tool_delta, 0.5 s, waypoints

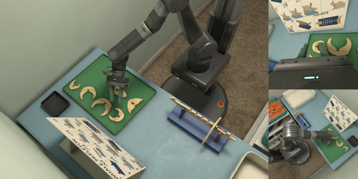R -167 1066 599, -15 64 -76, -85 31 42, 41. Base. Camera 1185, -6 85 52, 100 7 0

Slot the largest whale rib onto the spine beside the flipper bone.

R503590487471518480500 B500500500
